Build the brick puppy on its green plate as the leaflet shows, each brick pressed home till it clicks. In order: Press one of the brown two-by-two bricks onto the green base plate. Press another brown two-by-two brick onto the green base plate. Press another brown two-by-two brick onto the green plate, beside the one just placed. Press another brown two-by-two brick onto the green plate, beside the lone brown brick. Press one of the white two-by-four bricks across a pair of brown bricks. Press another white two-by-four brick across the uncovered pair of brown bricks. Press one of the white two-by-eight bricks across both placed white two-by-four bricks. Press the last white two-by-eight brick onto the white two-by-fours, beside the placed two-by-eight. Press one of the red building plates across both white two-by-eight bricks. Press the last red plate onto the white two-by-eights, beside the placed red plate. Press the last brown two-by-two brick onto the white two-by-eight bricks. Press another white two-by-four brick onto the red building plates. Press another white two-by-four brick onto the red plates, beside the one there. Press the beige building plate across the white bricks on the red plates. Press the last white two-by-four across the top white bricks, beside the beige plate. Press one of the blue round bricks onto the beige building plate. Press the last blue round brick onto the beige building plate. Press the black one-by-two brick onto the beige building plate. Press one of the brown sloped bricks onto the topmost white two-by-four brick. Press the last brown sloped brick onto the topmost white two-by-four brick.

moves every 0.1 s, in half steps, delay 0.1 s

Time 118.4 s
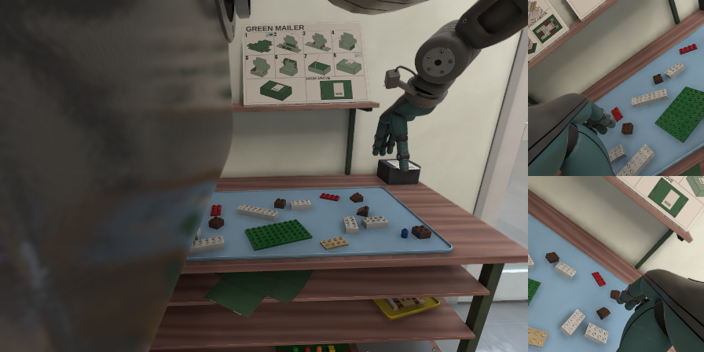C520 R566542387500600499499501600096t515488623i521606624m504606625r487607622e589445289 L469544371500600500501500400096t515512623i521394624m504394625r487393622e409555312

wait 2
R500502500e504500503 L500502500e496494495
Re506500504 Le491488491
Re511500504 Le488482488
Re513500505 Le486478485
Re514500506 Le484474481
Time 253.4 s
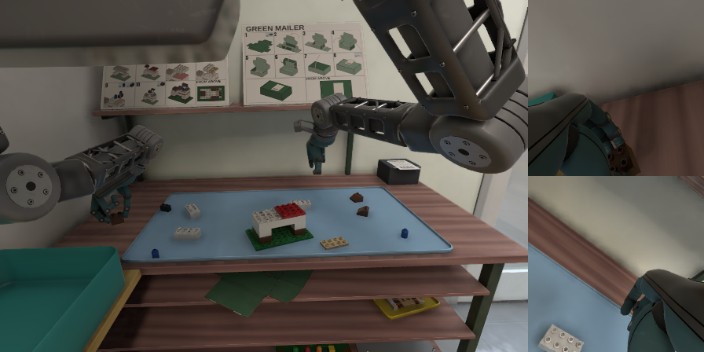C520 R537569445501600500499500600032t516515608i516579608m507544575r490540566e571516336 L394586417499600500586500551027t515475624i524434625m506433625r490458556e405535340

L515496517500512500500
L528492531500520500500
L538488542500530500500e493494526
L550480553500538500500e488492535
L562476559500548500500e487490537
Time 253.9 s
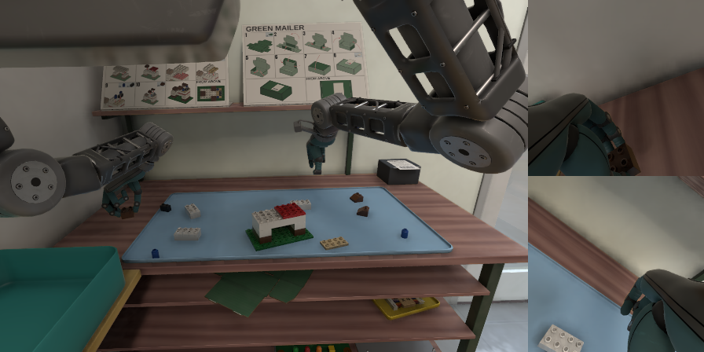C520 R537569445501600500499500600032t516515608i516579608m507544575r490540566e571516336 L402584425499600500594501533027t515475624i524434625m506433625r490458556e405534345

L575472564501556497500e492486539
L589468564501566497500e492484539
L601462562499574498500e491484542
L615456558500584500500e489484541
L627454547502594499500e485484538
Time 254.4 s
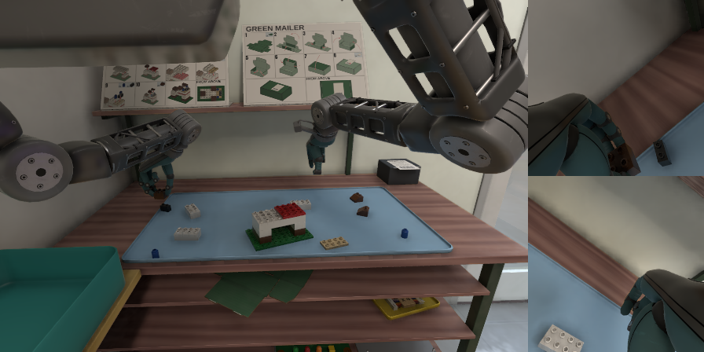C520 R537569445501600500499500600032t516515608i516579608m507544575r490540566e571516336 L425575441500600500597500475027t515475624i524434625m506433625r490458556e403530356

L645448534501606497500e480482536
L662446517499620498500e476480538
L674446496499630498500e476480538
L672454470499634498500e473480535
L660468445499632498500e469480533
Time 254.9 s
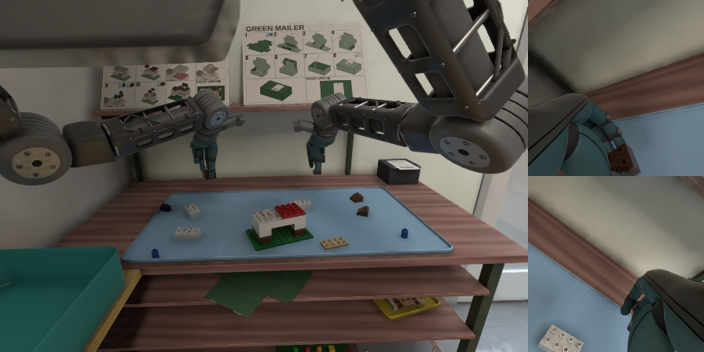C520 R537569445501600500499500600032t516515608i516579608m507544575r490540566e571516336 L465562442499600500528500404027t515475624i524434625m506433625r490458556e398525365

L640486426499626498500e464478531
L617502410498618496500e463478529
L592514405498606496500e464478526
L567524405498594496500e466480526
L547528413498582496500e469480524
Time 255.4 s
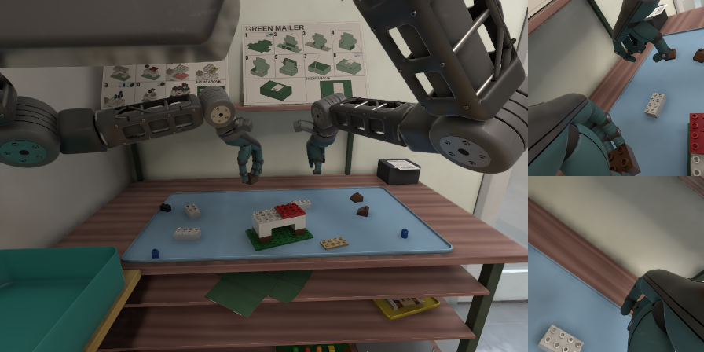C520 R537569445501600500499500600032t516515608i516579608m507544575r490540566e571516336 L492563421499600501436500423027t515475624i524434625m506433625r490458556e390519373

L527532423496570497500e473480522
L516530432496558497500e477480518
L508528443499546498500e483482515
L503522456499536498500e486486513
L499518470499526498500e489488510
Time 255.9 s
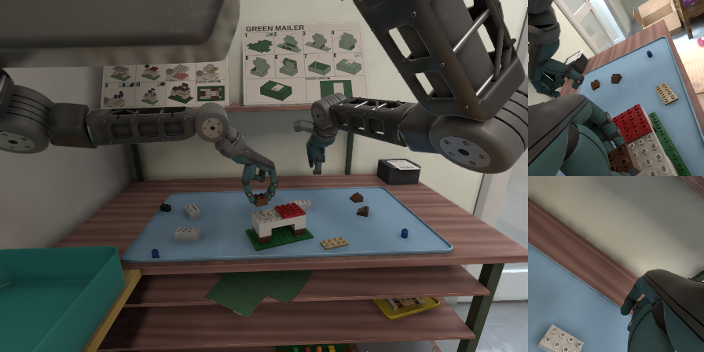C520 R537569445501600500499500600032t516515608i516579608m507544575r490540566e571516336 L496571405500600501408500461027t515475624i524434625m506433625r490458556e385514378

L498512481497516499500e495494507
L500504491e499496503
hold
hold
hold
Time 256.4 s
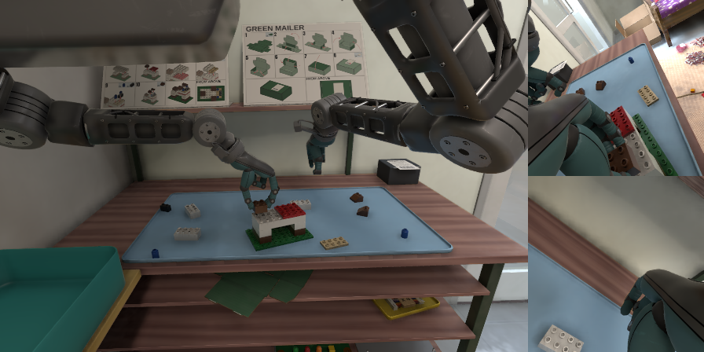C520 R537569445501600500499500600032t516515608i516579608m507544575r490540566e571516336 L496572403500600500405500468027t515475624i524434625m506433625r490458556e384514378

L502512504500496500500
L505522506500494500500
L504522505
L501514502502498499500
L498510501
L497508499
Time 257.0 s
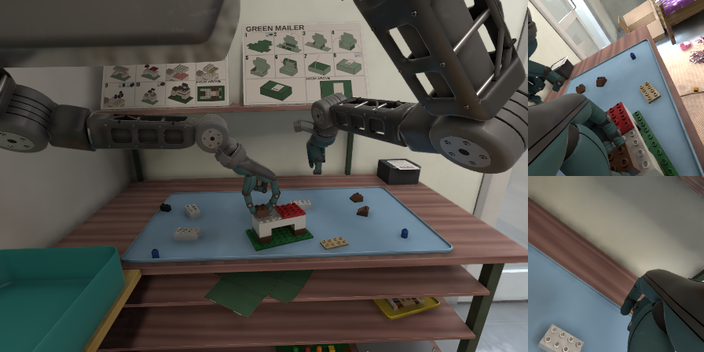C520 R537569445501600500499500600032t516515608i516579608m507544575r490540566e571516336 L496576404500600500406500465027t515475624i524434625m506433625r490458556e386515377

L500504500
hold
hold
L500504500t502477493i499511497m500510496r500499501
L496508497t503467488i498516495m499515493
L496512495
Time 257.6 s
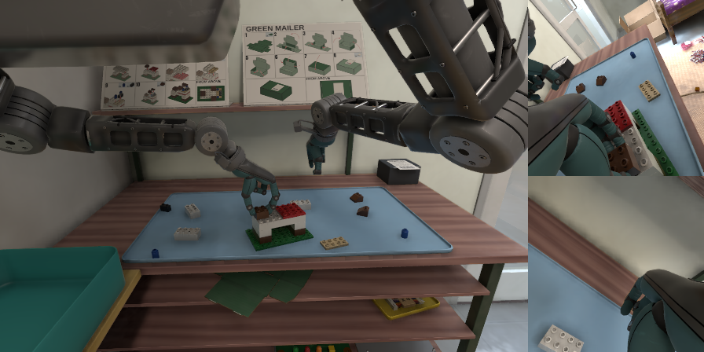C520 R537569445501600500499500600032t516515608i516579608m507544575r490540566e571516336 L496577403501600501406501465026t515475624i524434625m506434625r490457556e386515377

L493516495t504466487i497516495m499516494r500500499
L493520495
L490522494
L490522494
L490524494
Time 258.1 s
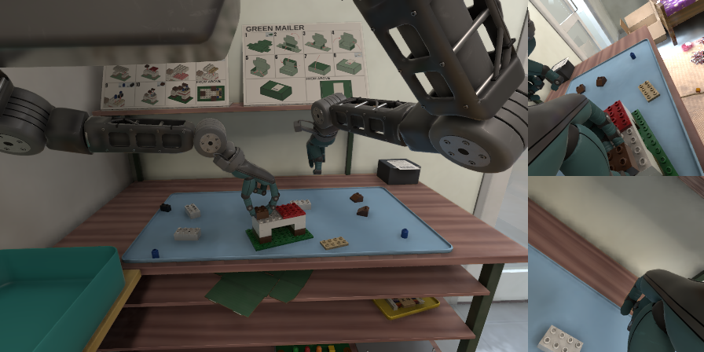C520 R537569445501600500499500600032t516515608i516579608m507544575r490540566e571516336 L496577403502600501406502466025t514474624i523434625m505433625r490457555e385516376

hold
L490524494
hold
hold
L489526492
L489530492
L487532491
L487532491
L487534491
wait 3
L491524495
L496514497
L497512499497498504500
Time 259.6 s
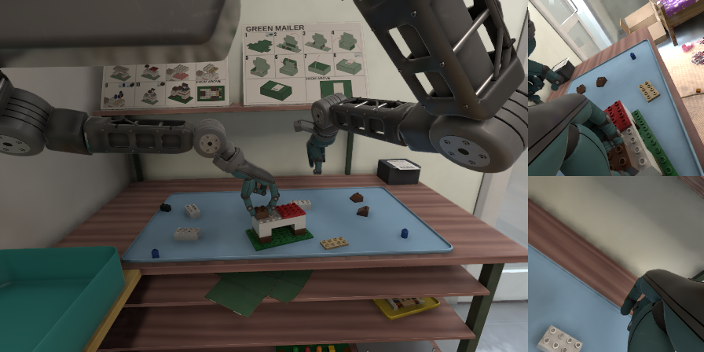C520 R537569445501600500499500600032t516515608i516579608m507544575r490540566e571516336 L496577403501600501406502465025t514474624i523434625m505433625r490457555e385516376

L498512501
L496514500
L493514499499502503500
L496508495501498502500
L498506496501494502500i498518494
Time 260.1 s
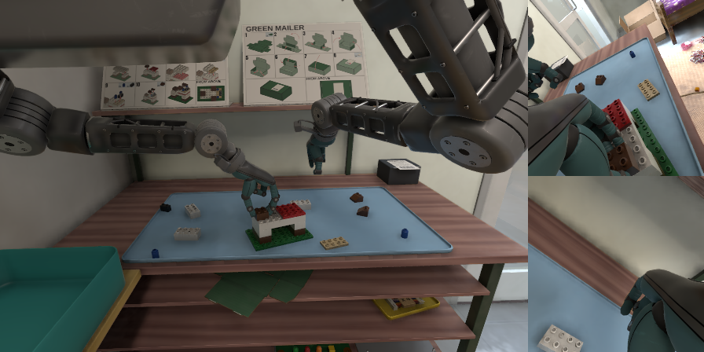C520 R537568445501600500499500600032t516515608i516579608m507544575r490540566e571516336 L496578403501600501406501465025t514474624i523434625m505433625r490457555e385516376

L497506499498496501500
L496506500498504501500
L495506498500502500500
L496506495501494502500
L496506497499494503500
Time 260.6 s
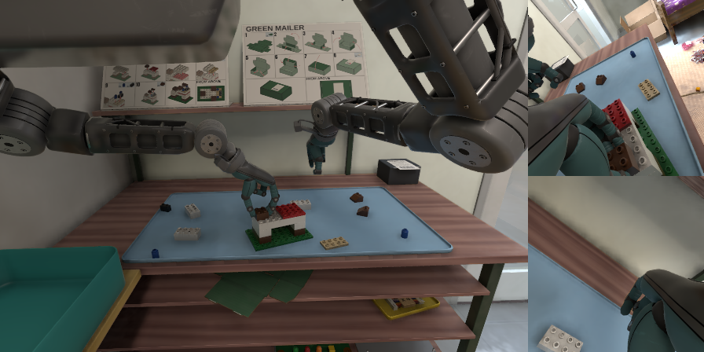C520 R537569445501600500499500600032t516515608i516579608m507544575r490540566e571516336 L496578403501600501407501463025t514474624i523434625m505433625r490457555e385517375

L497506499498500501500
L497506499498504501500
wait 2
L499504498t503475492i499513496m500512495
L499502498t501491498i500505499m500504499
Lt500501500i500499500m500499500
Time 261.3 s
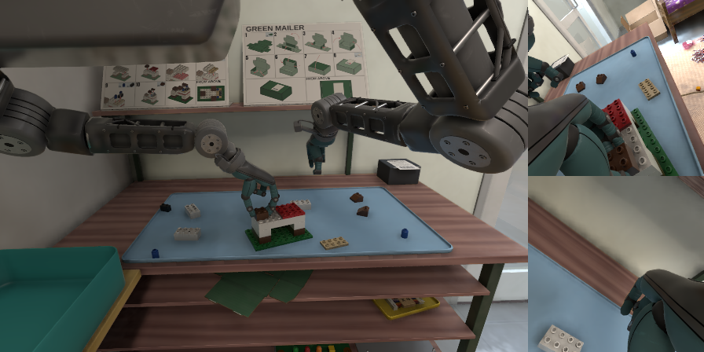C520 R537569445501600500499500600032t516515608i516579608m507544575r490540566e571516336 L496578403500600500407500464026t514475624i523433625m506433625r490457555e386516376

L499498498t500503500i500497500m500497500
L499490498t500504500i499495500m500495500
L500478500t501508500i500491500m500491500r500502505
L500472500t501506500i500494500m500494500r500501505
L501472502t501503500i501497500r500501506
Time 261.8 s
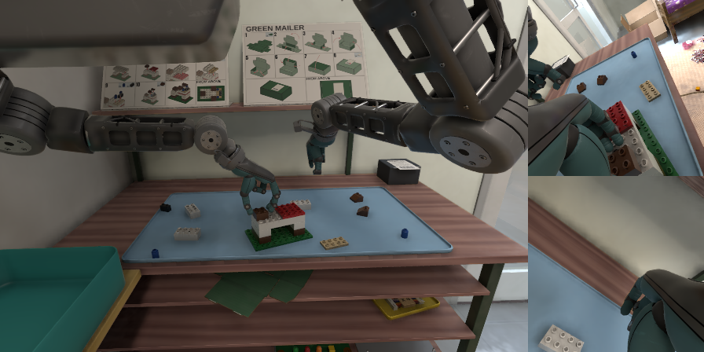C520 R537569445501600500499500600032t516515608i516579608m507544575r490540566e571516336 L496575403500600500407500464043t515482624i523424625m506424625r490459559e385516377

L500472500m501500500r500501505
L500472500r500501505
L500480500
L501490502
Lt500499500
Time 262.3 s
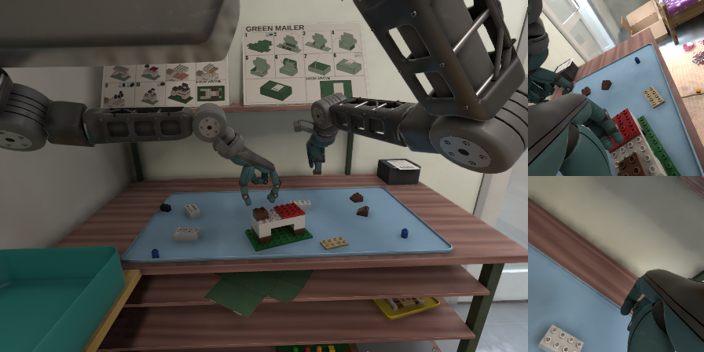C520 R537569445501600500499500600032t516515608i516579608m507544575r490540566e571516336 L496569403500600500407500464044t515483624i524424625m506424625r490460566e384514378

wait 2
L500498500
L501494502502500499500
L501486506e500510491
L500480513503502496500e503522479
L497474521502502495500e504532467
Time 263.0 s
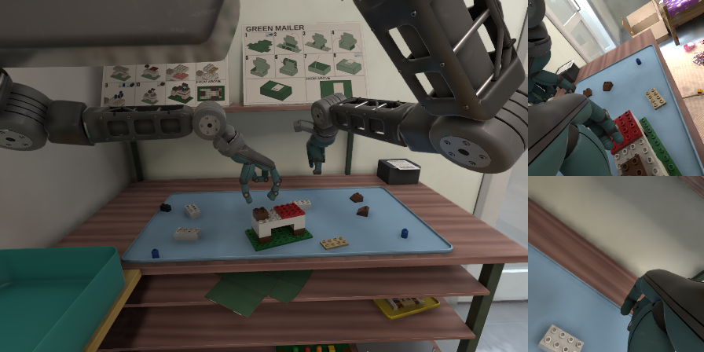C520 R537569445501600500499500600032t516515608i516579608m507544575r490540566e571516336 L496568404500600501407501464043t515482624i524424625m507424625r490460566e384515377

L490472529502502495500e505536460
L475474536503502496500e505542451
L462480541e504544445
L446488544502500499500e503544438
L430500543e503540437
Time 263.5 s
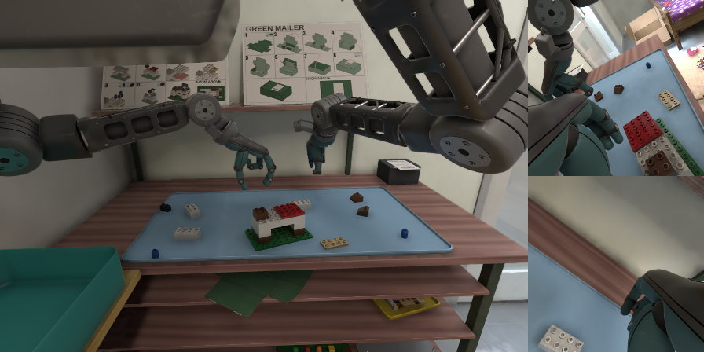C520 R537569445501600500499500600032t516515608i516579608m507544575r490540566e571516336 L491561413504600502406505466043t515482624i524424625m507424625r490460566e385526364

L418514537499498503500e502536435
L413524531498498505500e501532437
L416528523498498505500e502528444
L423528515498498505500e501522451
L436524506497498504500e501514462
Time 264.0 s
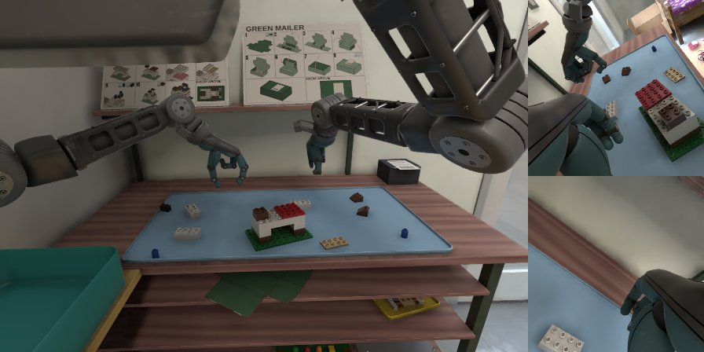C520 R537569445501600500499500600032t516515608i516579608m507544575r490540566e571516336 L470566421502600501407502465043t515482624i524424625m507424625r490460566e385534349

L457518503497500504500e501508475
L479510502
hold
L500500500
hold
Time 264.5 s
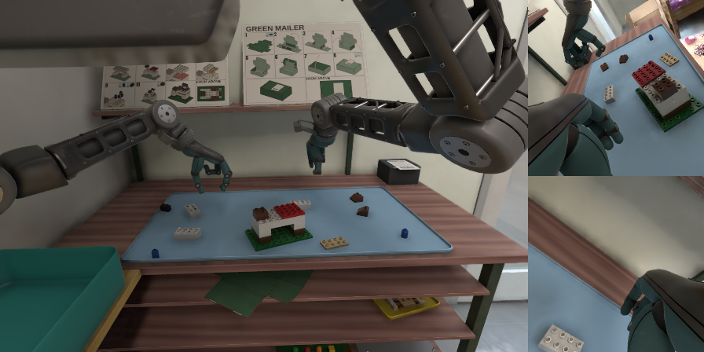C520 R537569445501600500499500600032t516515608i516579608m507544575r490540566e571516336 L462569422500600500407500464043t515482624i524424625m507424625r490460566e385535346

hold
Rt500500501i500501502
Rt501496508i500506510m499501511
Rt501487514i502516516m498514534
Rt498479513i506523512m499544546
Rt498479506i505515505m501557535
Rt500488501i505505501m502544514
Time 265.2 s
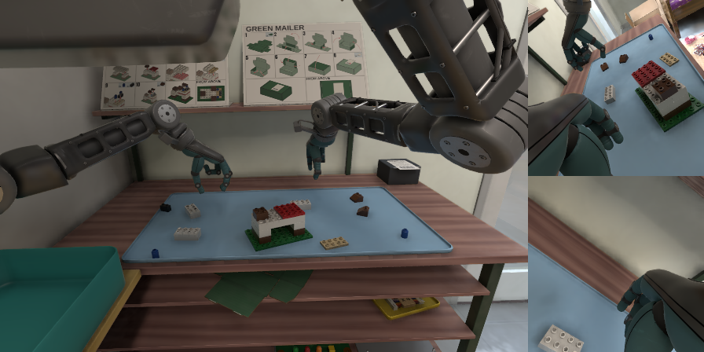C520 R537569445501600500499500600075t515497623i519602625m505572619r490540566e571516336 L462569422500600500407500464043t515482624i524424625m507424625r490460566e385535346

Rt501495500i503502500m501523502
Rt500497500
hold
R500502500t499510501i501493501m500495499
R494510501t500512501i500488501m500488499
